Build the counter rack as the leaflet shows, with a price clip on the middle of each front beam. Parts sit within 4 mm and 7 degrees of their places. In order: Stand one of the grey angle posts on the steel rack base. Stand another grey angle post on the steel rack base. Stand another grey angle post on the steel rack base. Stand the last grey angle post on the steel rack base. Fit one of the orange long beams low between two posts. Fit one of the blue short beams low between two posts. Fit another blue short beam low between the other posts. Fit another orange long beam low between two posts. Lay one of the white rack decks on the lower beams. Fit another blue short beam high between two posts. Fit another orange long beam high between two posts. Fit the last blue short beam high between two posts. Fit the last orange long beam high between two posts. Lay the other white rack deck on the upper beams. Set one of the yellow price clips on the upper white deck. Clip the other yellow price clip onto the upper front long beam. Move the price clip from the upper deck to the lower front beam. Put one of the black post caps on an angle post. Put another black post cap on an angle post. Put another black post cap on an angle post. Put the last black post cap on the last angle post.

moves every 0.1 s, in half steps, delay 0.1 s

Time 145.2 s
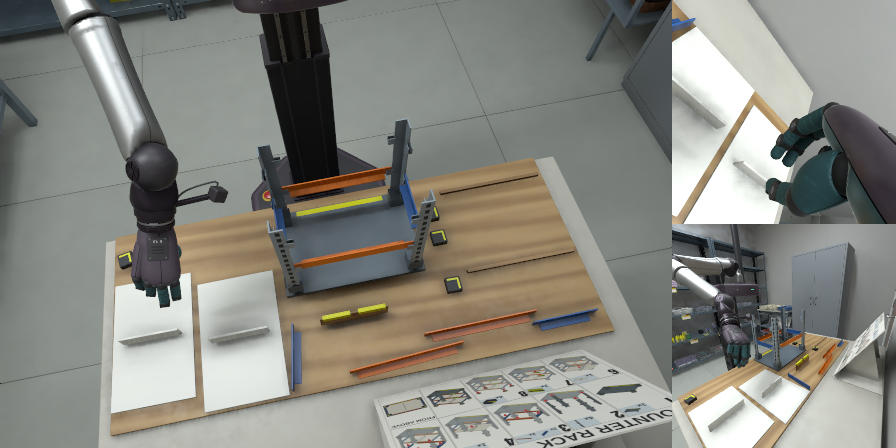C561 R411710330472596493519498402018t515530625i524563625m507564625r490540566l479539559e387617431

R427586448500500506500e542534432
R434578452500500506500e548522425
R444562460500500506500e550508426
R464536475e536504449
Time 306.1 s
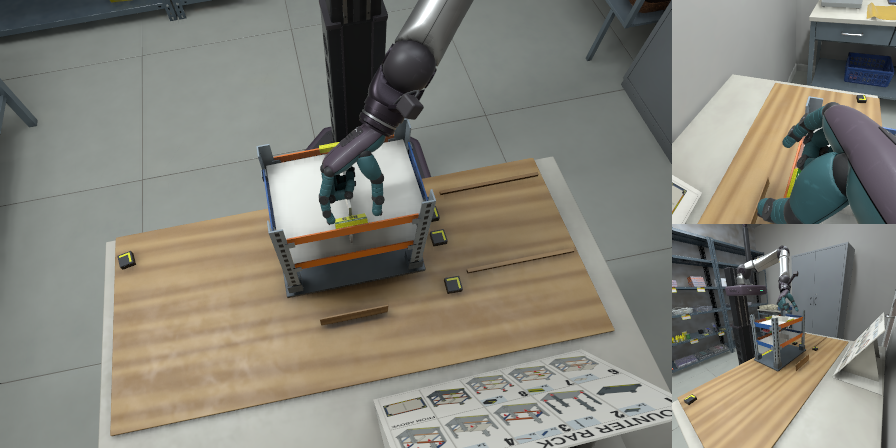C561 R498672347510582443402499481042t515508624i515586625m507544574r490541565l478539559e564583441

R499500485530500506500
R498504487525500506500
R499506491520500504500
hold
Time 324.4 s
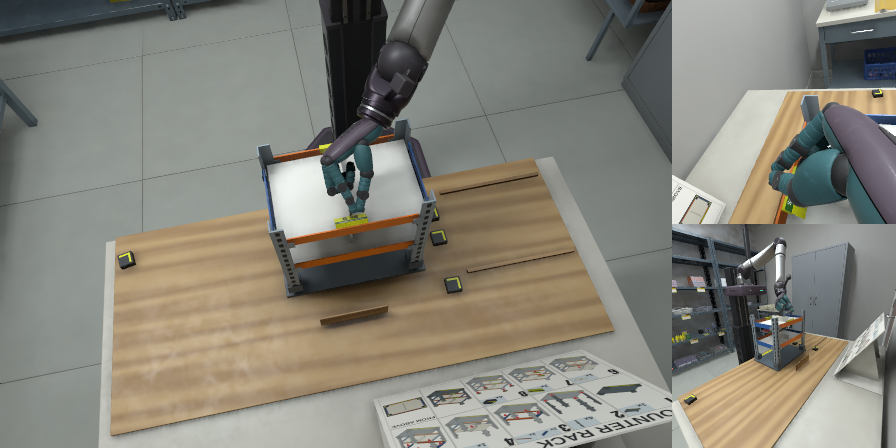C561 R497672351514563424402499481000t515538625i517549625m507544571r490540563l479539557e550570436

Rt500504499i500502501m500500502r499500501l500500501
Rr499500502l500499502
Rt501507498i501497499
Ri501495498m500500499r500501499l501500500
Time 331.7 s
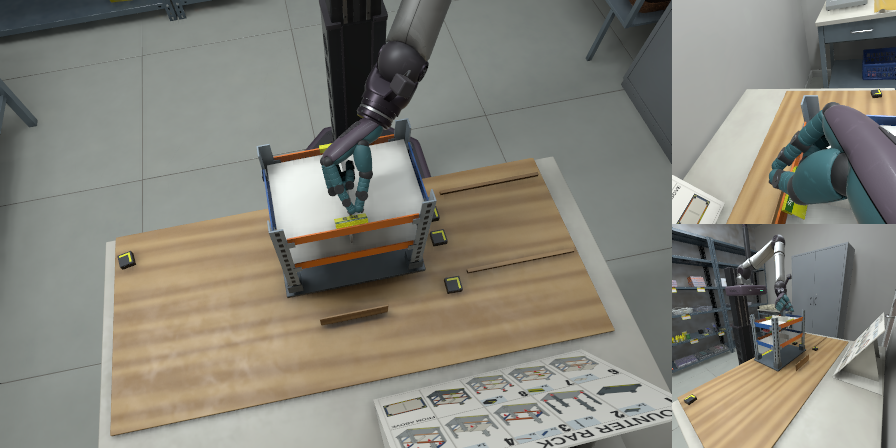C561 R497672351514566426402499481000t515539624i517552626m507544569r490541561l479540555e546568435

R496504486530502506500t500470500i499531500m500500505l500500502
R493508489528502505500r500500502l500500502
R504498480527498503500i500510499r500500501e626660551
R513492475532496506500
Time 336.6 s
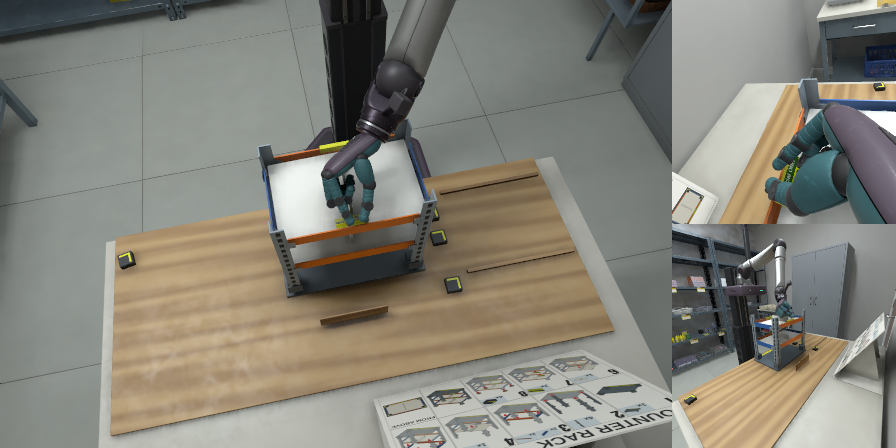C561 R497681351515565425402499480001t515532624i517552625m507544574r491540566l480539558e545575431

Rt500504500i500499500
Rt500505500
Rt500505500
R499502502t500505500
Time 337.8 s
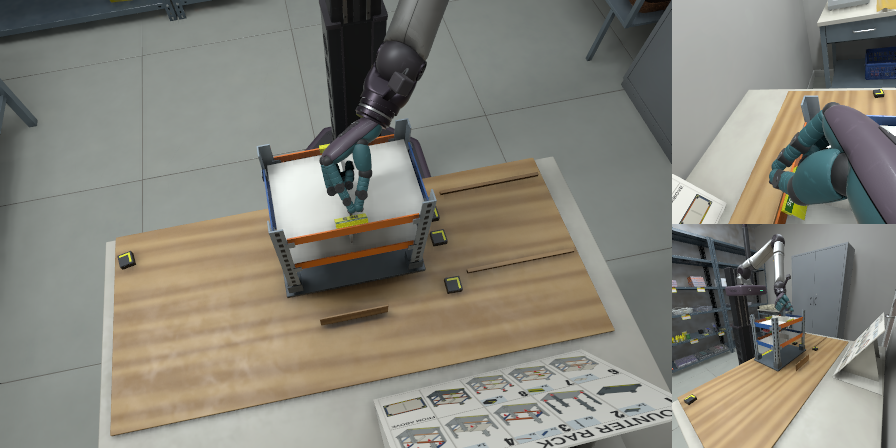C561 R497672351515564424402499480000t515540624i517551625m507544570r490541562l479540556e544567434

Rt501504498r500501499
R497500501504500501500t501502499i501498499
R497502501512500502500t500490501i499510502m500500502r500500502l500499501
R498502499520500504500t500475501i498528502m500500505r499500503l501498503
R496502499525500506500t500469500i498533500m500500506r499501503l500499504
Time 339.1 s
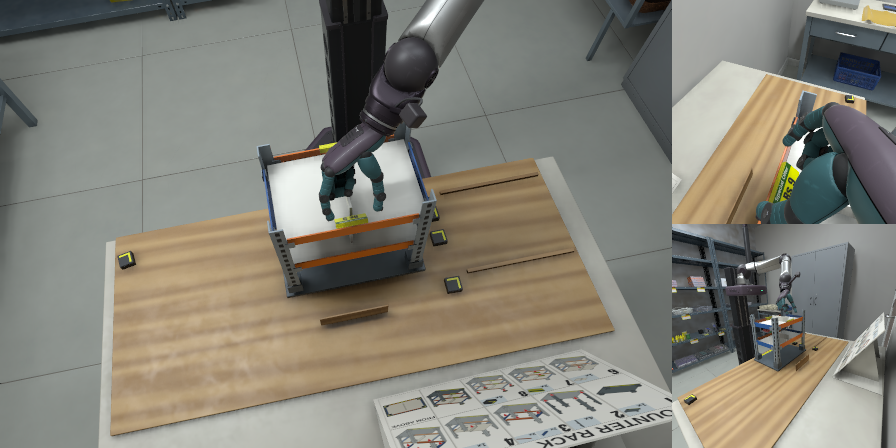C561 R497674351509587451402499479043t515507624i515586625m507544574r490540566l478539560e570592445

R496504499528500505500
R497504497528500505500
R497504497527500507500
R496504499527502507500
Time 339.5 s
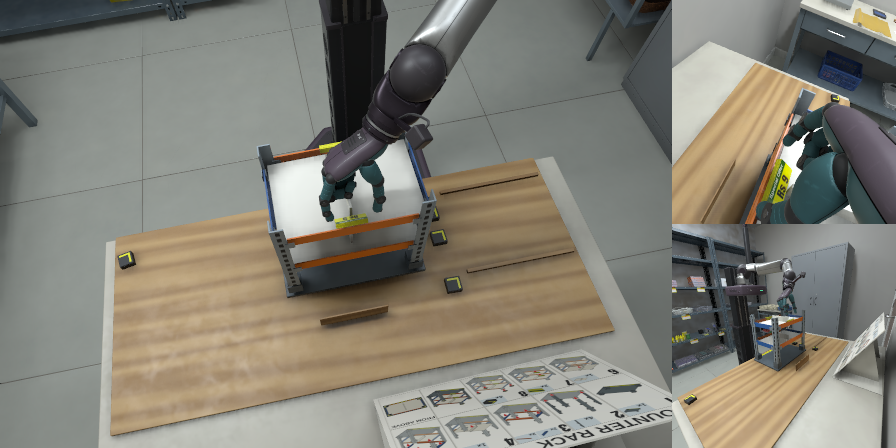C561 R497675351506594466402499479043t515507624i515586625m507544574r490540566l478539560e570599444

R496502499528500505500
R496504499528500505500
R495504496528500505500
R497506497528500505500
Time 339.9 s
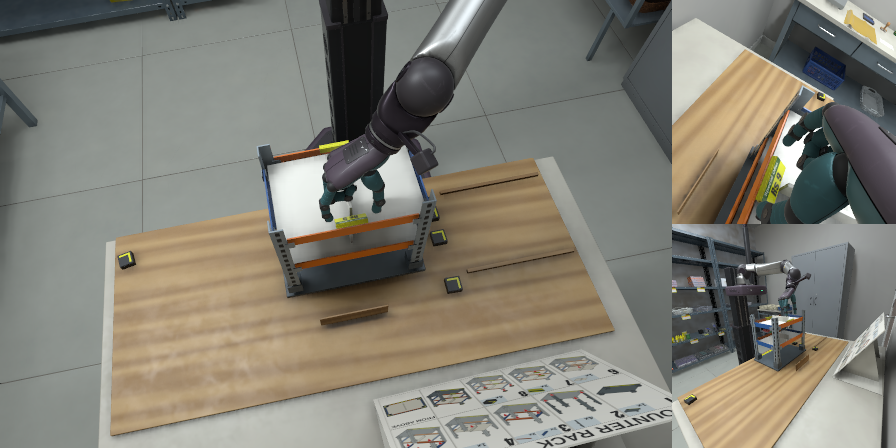C561 R497676351502598483402499480043t515507624i515586625m507544574r490540566l478539560e567602440

R497504497528500505500
R499506497528500505500
R497504497527500507500
R497506497525500506500
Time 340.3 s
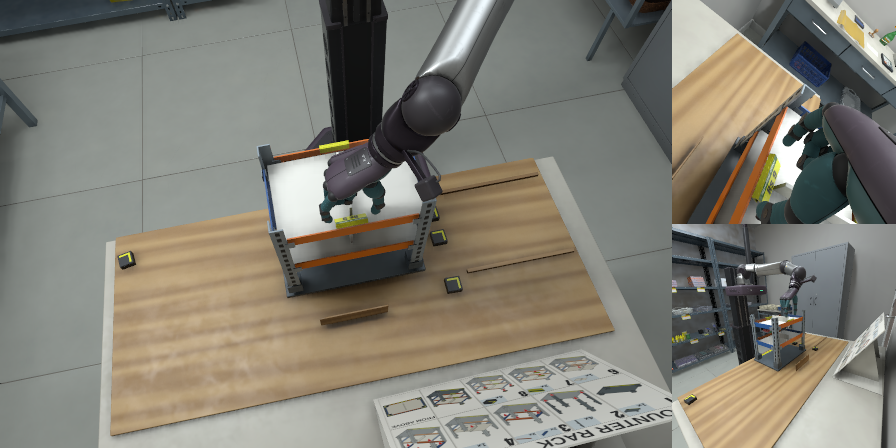C561 R497677351499600499402499479043t515507624i515586625m507544574r490540566l478539560e563604436

R497504497521500505500
R498502499514500503500
R497500501
hold
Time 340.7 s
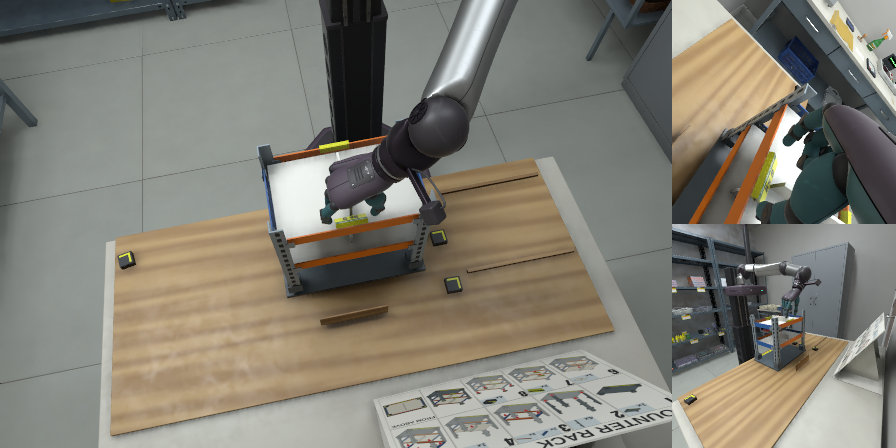C561 R496678350495599513402498479043t515507624i515586625m507544574r490540566l478539560e559607432

hold
R499510502501500498500
R499520502
R499530504501500498500e494522494
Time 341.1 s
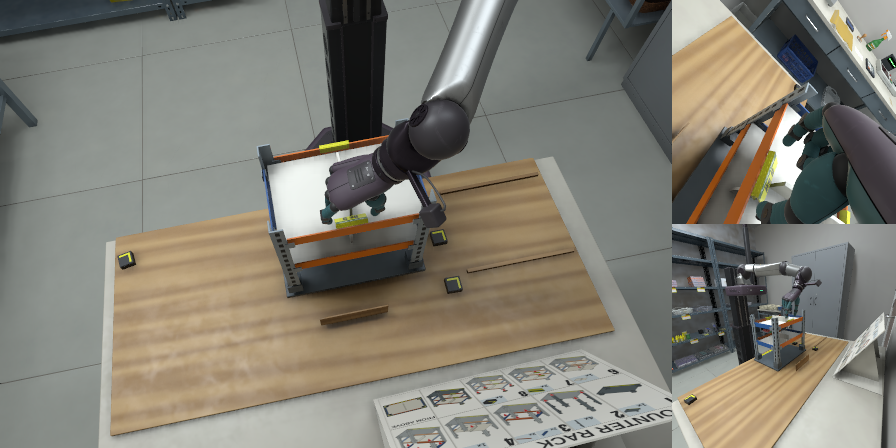C561 R496679350496599514402499479043t515507624i515586625m507544574r490540566l478539560e558607432

R497528503501498498500e494522494
R497520503e497518497
hold
hold
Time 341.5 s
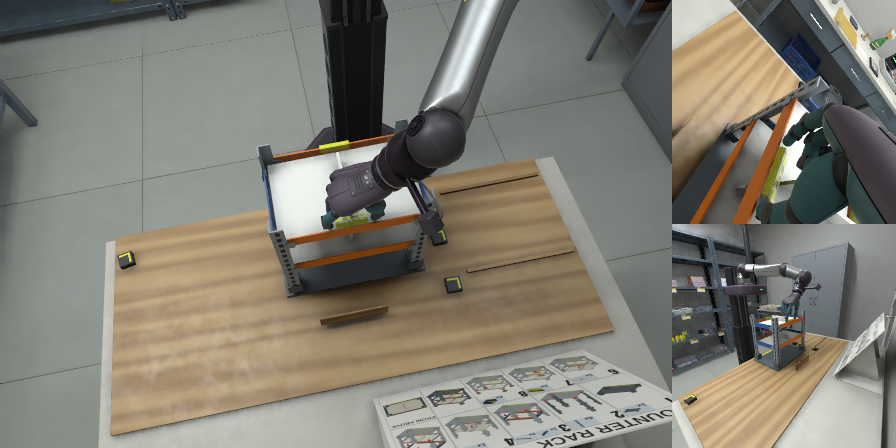C561 R496684351496599515402499479043t515507624i515586625m507544574r490540566l478539560e558610431

hold
hold
Rt500504500i500495500
hold
Rt500504500i500495500
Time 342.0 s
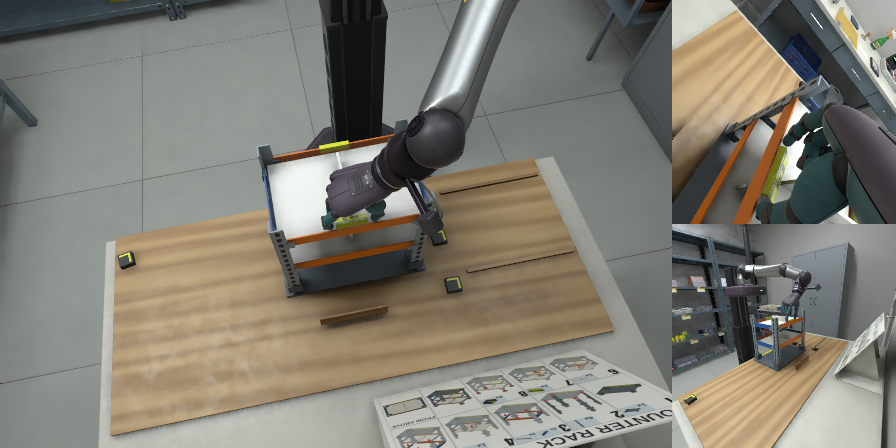C561 R496684351496599515402500479040t515509625i515584626m507544574r490540566l478539560e558610431

Rt500504500i500495500
Ri500495500
Rt500499500i499500500
Rt500503500i500496500m500500499l501500499
Rt501507499i501493499m500500497r500500497l501500497
hold
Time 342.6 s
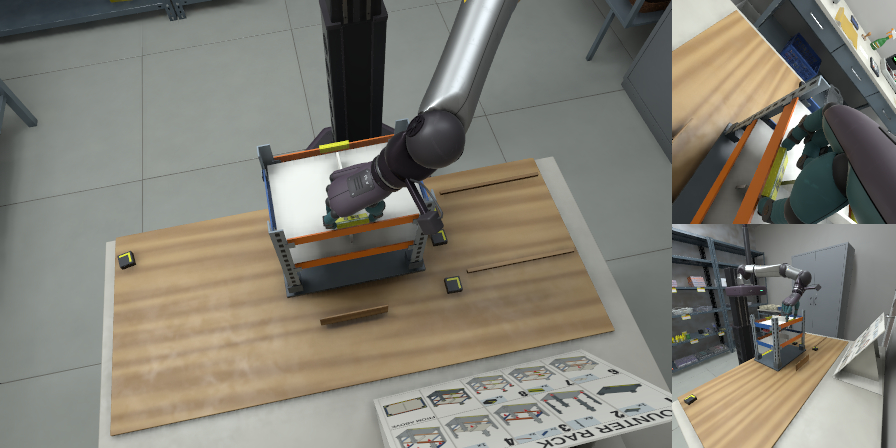C561 R496684351496599515402500479036t515511625i515580626m507544574r490540566l479539560e558610431

Rt501508499i501492499m500500497r500500497
Rt500508500m500500497r500500497l501500497
Rm500500497
Rm500500497r500500497
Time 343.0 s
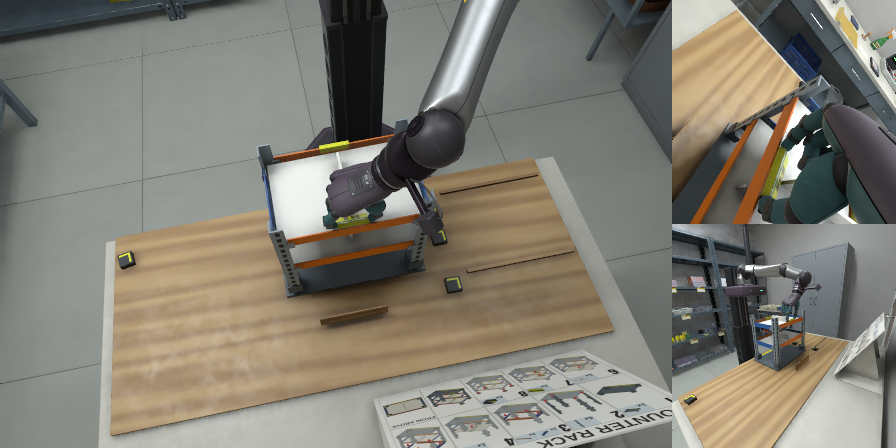C561 R496684351496599515402500479034t515512624i515579625m507544570r490540562l479539556e558610431

Rm500500497r500501497l500501498
R497496501
R497478501m500500497
R497458501r500501499l500501499
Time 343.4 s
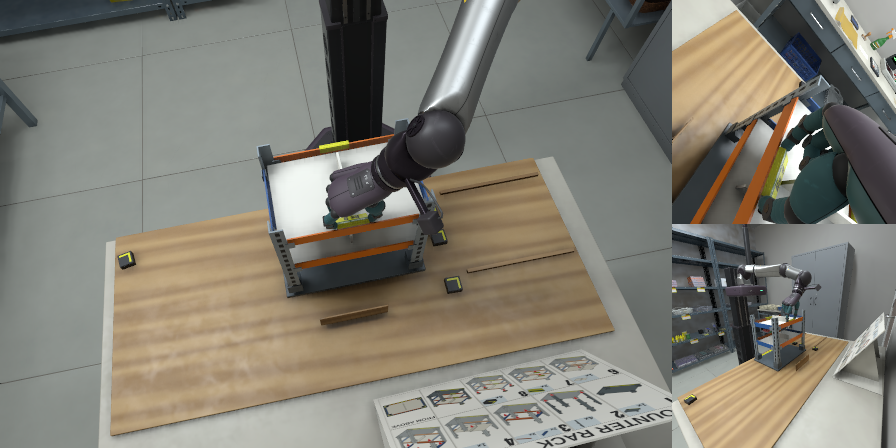C561 R496684351496599515402500479034t515512625i515579625m507544567r490541559l479540553e558610431

R497446501
R499446502
R499462504
hold
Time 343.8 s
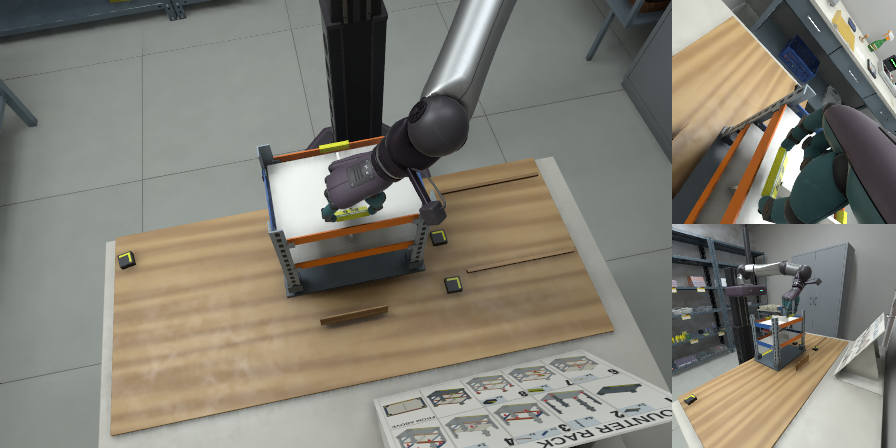C561 R496676350496599514402499478034t515512625i515579625m507544565r490542558l479541553e558605432

hold
hold
R490484530489502496500
R483470564475502494500e559458558
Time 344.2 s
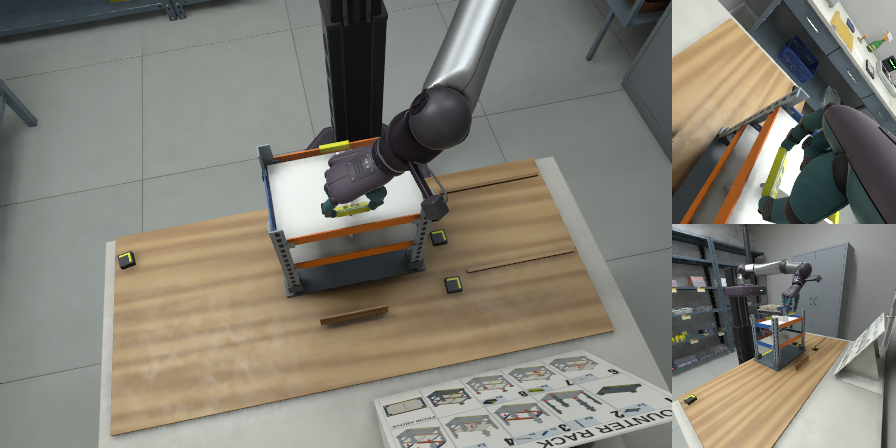C561 R497674351496599514402500478034t515512625i515579625m507544565r490542558l479541553e559604432

R478456598461502491500e576434582
R475456612456500492500e571424591
R473466618454500491500e553418587
R472478615454502491500e531406578
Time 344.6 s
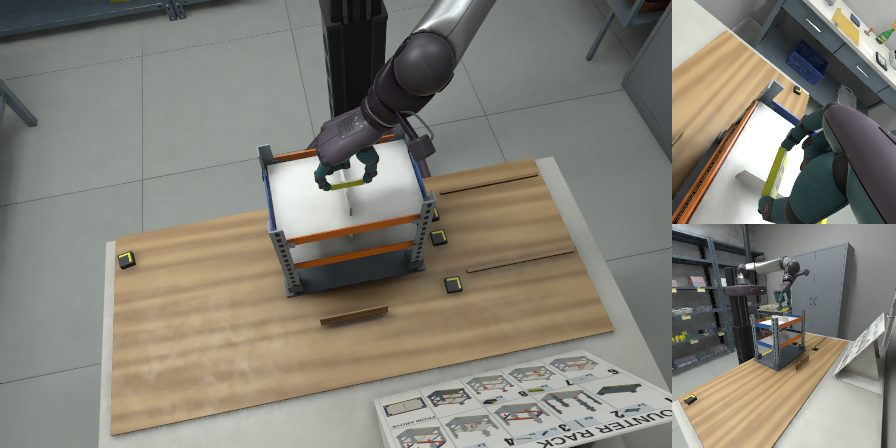C561 R494668363501600495402500479034t515512625i515579625m507544565r490542558l479541553e570594444

R472488609459502490500e505394561
R473496599461502491500e466366537
R468504595470506496500e409336507
R475504576477506499500e356322488
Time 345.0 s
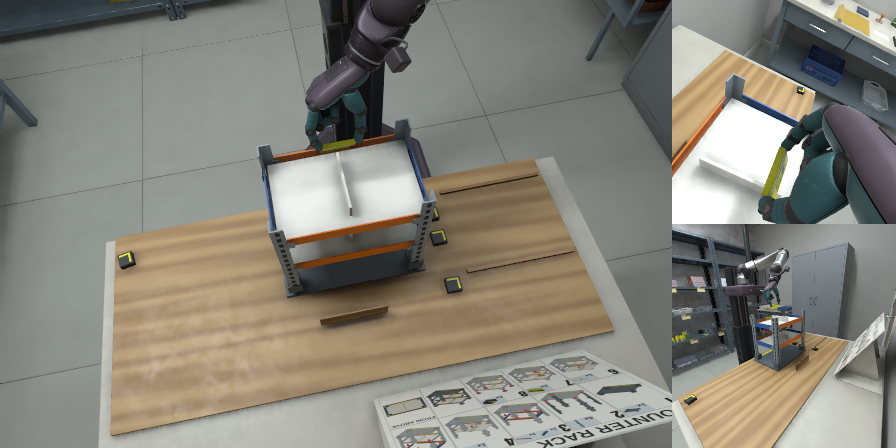C561 R490665383508594467402501479034t515512625i515579625m507544565r490542558l479541553e567567455

R483500556480502497500e344350481
R490494541480500496500e370402486
R494496538480498496500e403440488
R496500539482498496500e422462487
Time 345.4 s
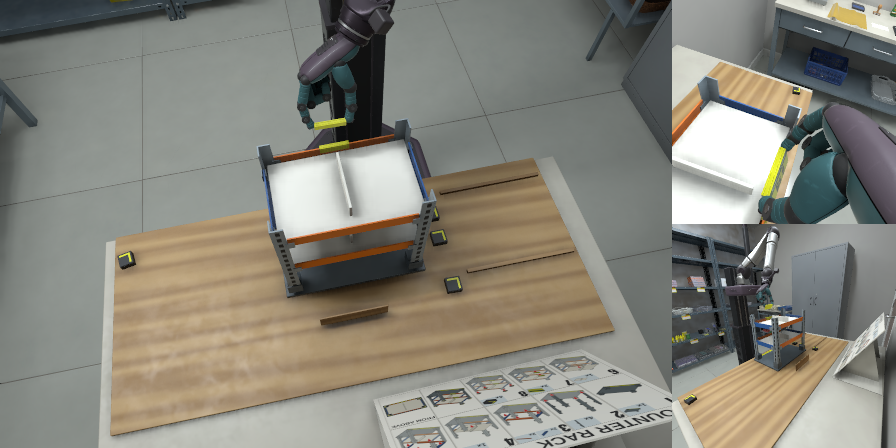C561 R487665392508589456402500482034t515512625i515579625m507544565r490542558l479541552e543545453

R490524547480500496500e427494459
R485556556477500494500e438536420
R488592549481500494500
R494616530487500496500
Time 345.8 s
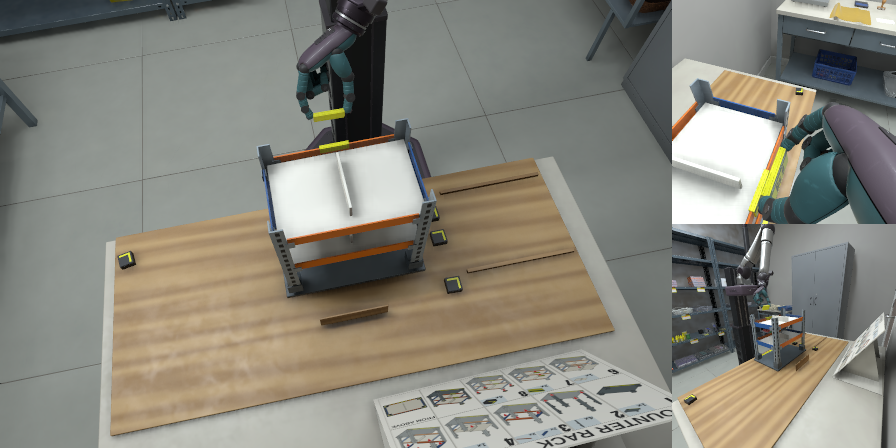C561 R485669399510584447402499481034t515512625i515579625m507544565r490542558l479541552e534545447

R500630513
R500634506
R500622500
R499606489
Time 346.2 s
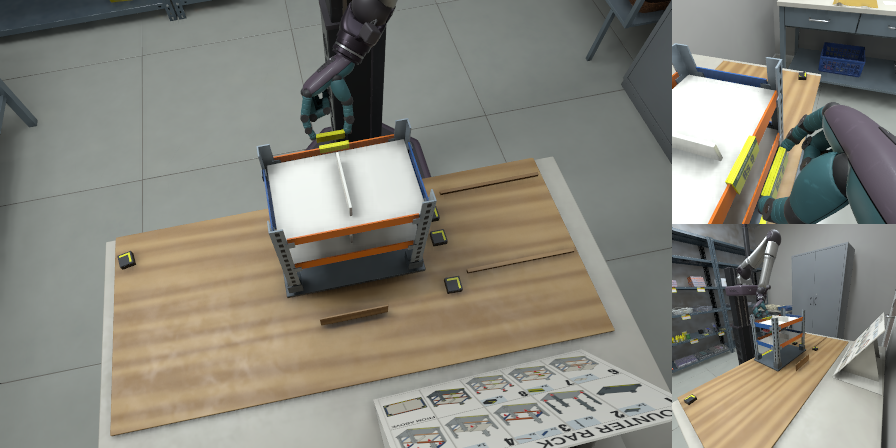C561 R485690402511581442402500481034t515512625i515579625m507544565r490542558l479541552e533568427

R504576470
R509546454e510540491
R507520460e511514499
R503506478
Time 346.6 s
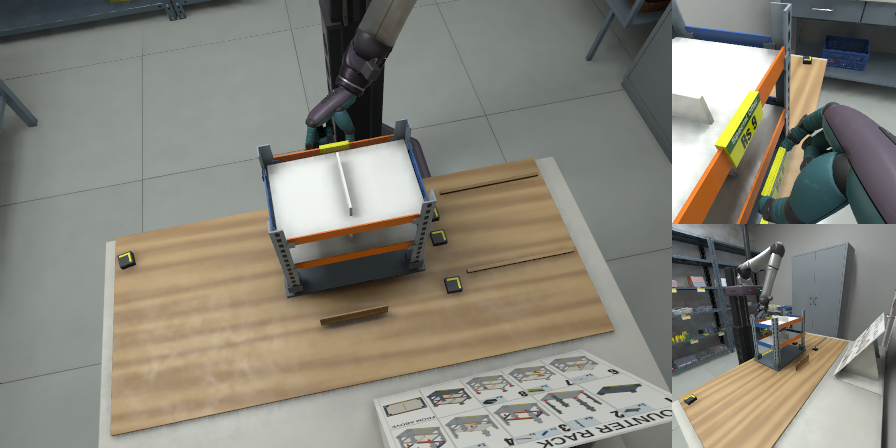C561 R486706398511580442402500481034t515512625i515579625m507544565r490542558l479541552e533584421

hold
hold
hold
R501498496508498501500
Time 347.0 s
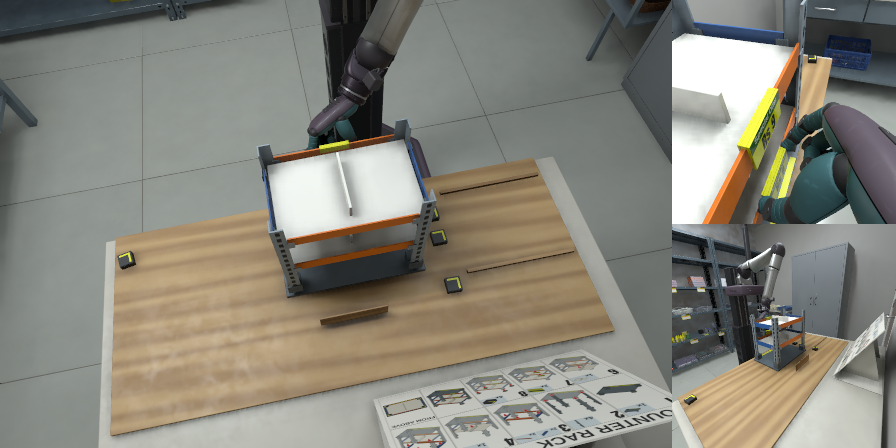C561 R487706395511581442402500481034t515512625i515579625m507544565r490542558l479541552e534585421

R503500491516496501500
R503500486514496503500
R502502488
R500504494504500501500
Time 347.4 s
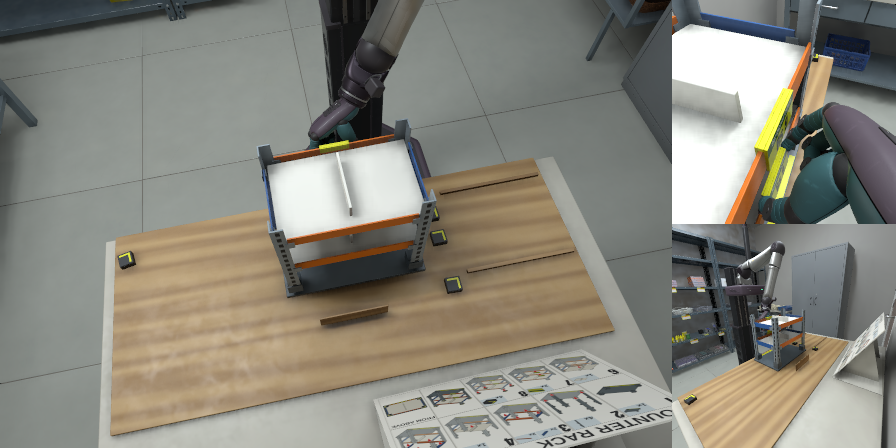C561 R487707393511585448402500480034t515512625i515579625m507544565r490542558l479541552e535582422

R499508497
R497508501498500499500
R496510505496500499500
R498508506494500498500
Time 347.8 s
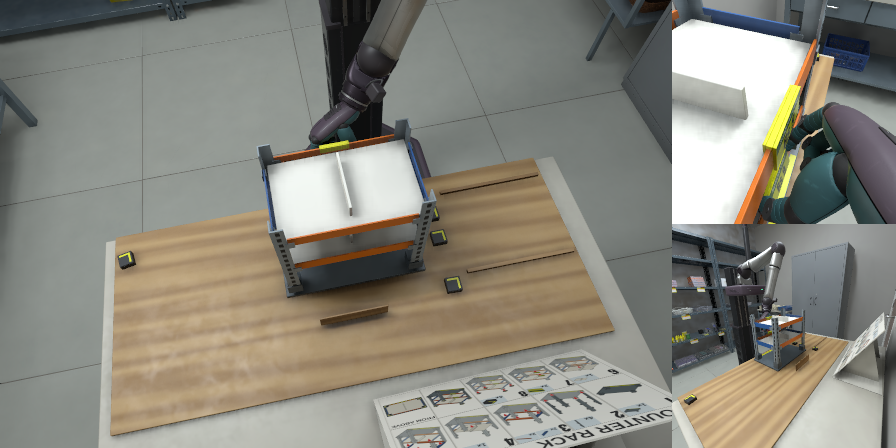C561 R487708392511585448402500480034t515512625i515579625m507544565r490542558l479541552e535584422

R498506506494500498500
hold
hold
hold
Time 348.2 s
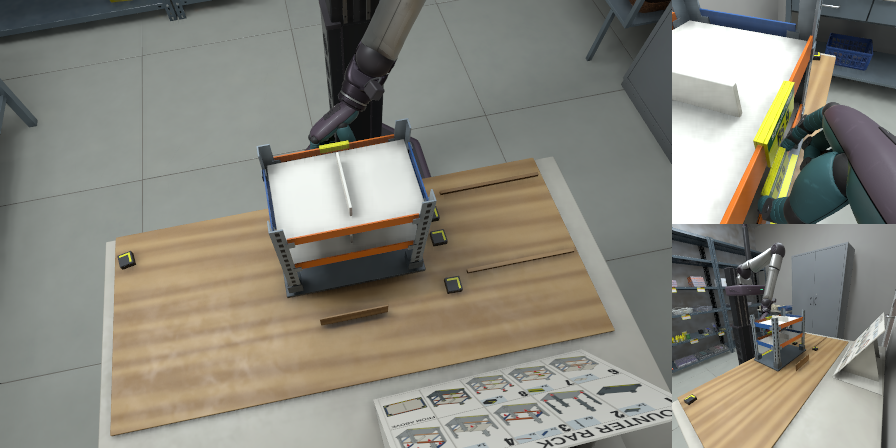C561 R487709393512583446402500480034t516512625i515579625m507544565r490542558l479541553e534585421

R499506502
R499508502
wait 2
Rt499506500i500495500r500501499
Rt500502500i500498500r500500499
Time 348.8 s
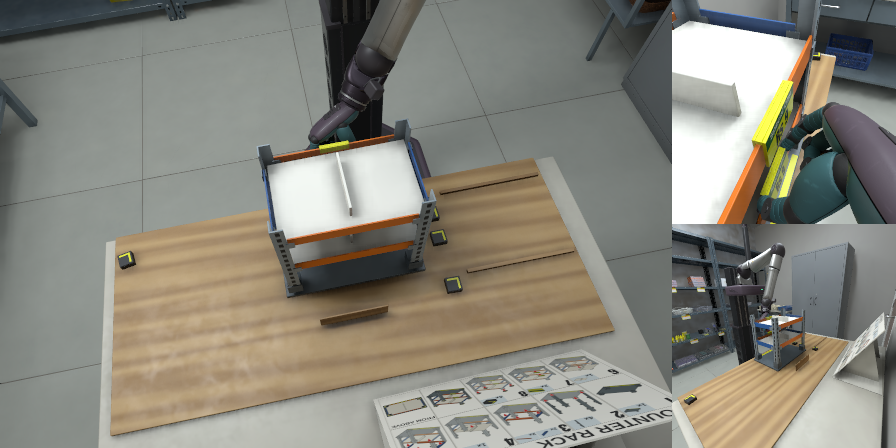C561 R487709393512583445402500479034t516512625i516578625m507544565r490542558l479541552e534585421

Rt500499500i500501500r500499500
Rt500497500i500504500r500500501
R499506502t499495500i499506500
Rt498495500i499508500m500499504r500500502l500500502
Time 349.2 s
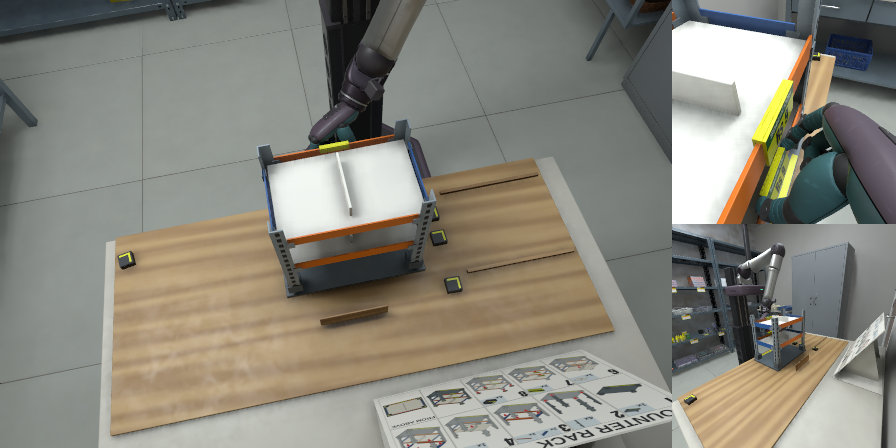C561 R487709393511583445402500480036t517510625i517579625m507544565r490541558l479541552e534585421

Rt497495500i498509500m500500506l500499503
Ri498509500m500500506r500497504
Rt496496499i498508500m500500505
Rt496497499i498506500m500500504r500498503l500500502
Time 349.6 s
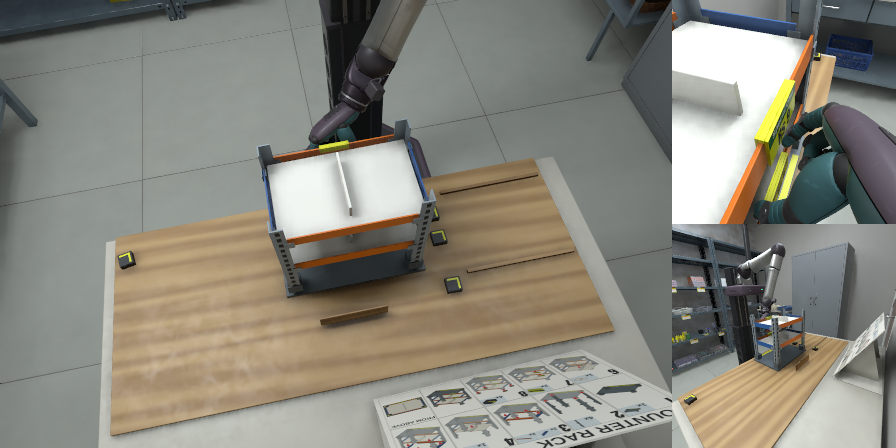C561 R487709392511583445402500479043t517507625i516585625m507544570r490541560l478540555e534585421

R498504506i498502500r500501504l501499504
R497496516t498505500i499494500m500500501r500502503
R493488527t499509501i500490500m500500497r500501499l500500499
R491480539i500490500l500500497
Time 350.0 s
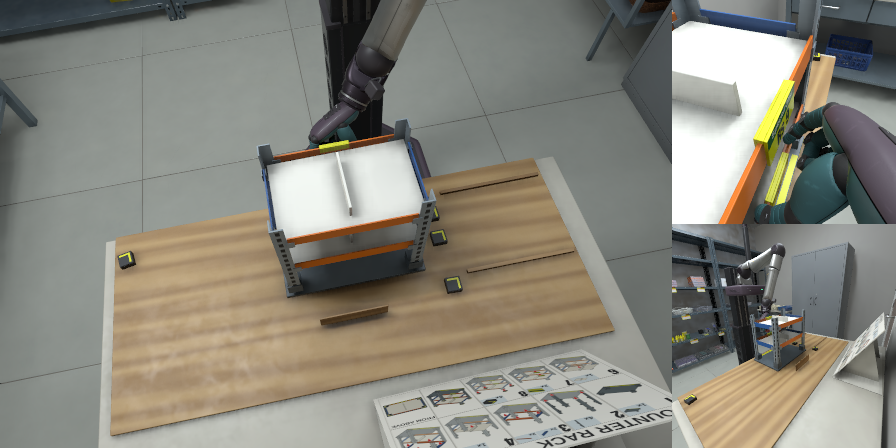C561 R487709394512583446402500480043t515506624i515586626m507543574r491540565l479539559e534585421

R489476545t500499500i500503500m500500501r499500501l500500501
R489476551l500500502
R488476549r500500502l500500502
R492484535r500500501l500500501
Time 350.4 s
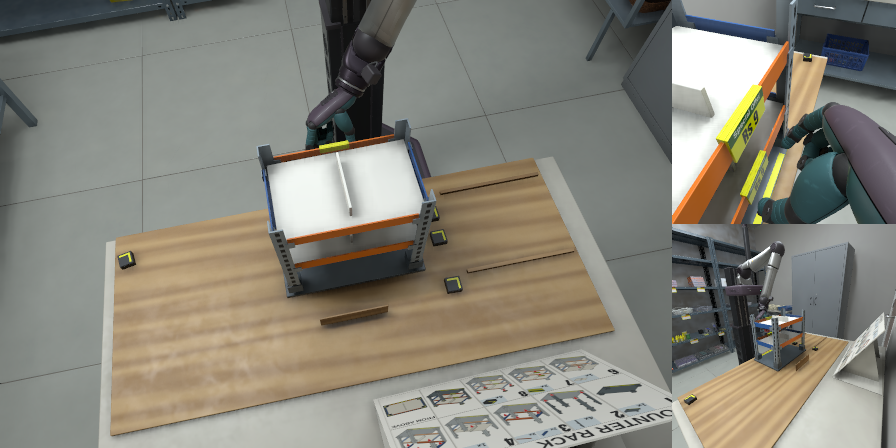C561 R486705400512583446402500480040t515509625i515584626m507543573r490540565l479539558e533582421

hold
R498498506
hold
hold
Rt500499500i500501500m500500501
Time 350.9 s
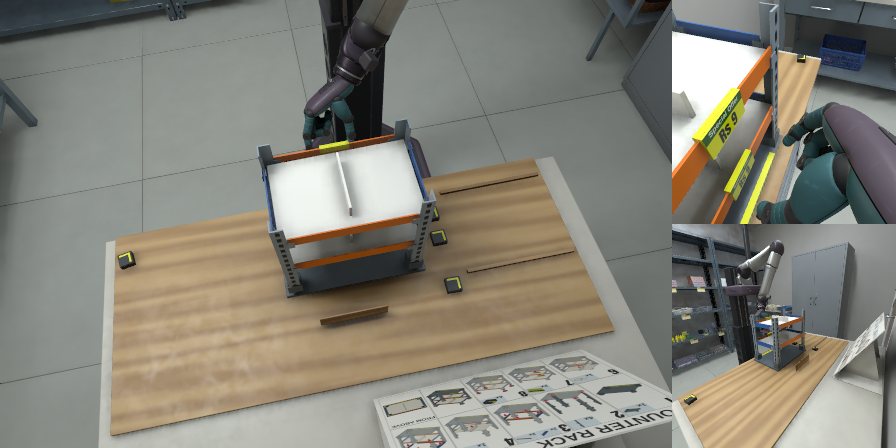C561 R485703404512583446402501480042t515507624i515586626m507543574r490540566l478539559e532581422

Rt500495501i502506501m499501510
Rt501492501i505512501m498512533
Rt501487500i506516499m499541547
Rt501489499i506510498m500554539
Rt500489498i504507498m502544518
